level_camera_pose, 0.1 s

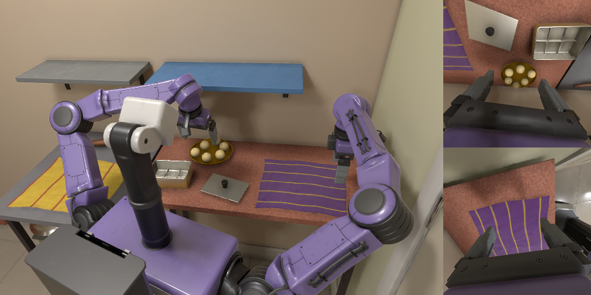R 325 627 721, 0 100 0, -23 0 -97, 94. L -106 560 835, 8 95 29, -94 -2 33, 94. Base. Camera 1536, -4 59 81, 100 6 0
R581657430500600500477500403094 L473640459508595529406498533094 B500500500

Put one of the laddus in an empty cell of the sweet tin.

L473645463510590543403499526094
